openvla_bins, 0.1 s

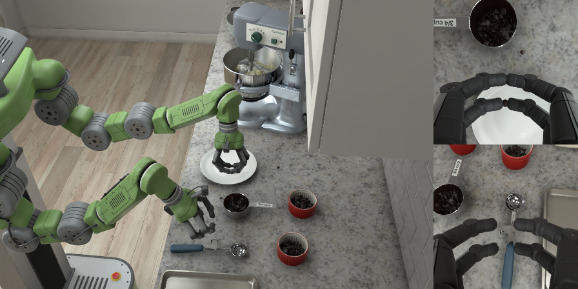R -22 226 1293, 59 59 56, 5 66 -75, 19, tips 19 -18 131, 18 18 131, -18 18 131, -18 -18 131. L 48 87 1505, 7 90 44, -98 -1 17, 0, tips 18 6 132, 18 -6 133, -18 -11 131, -18 10 131. Camera 1136, -3 -75 -66

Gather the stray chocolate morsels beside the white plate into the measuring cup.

124 132 122 128 130 128 40 128 128 128 128 128 128 128 128 128 128 128 128 128 135 119 127 134 130 1 128 128 128 128 128 128 128 128 128 128 128 128
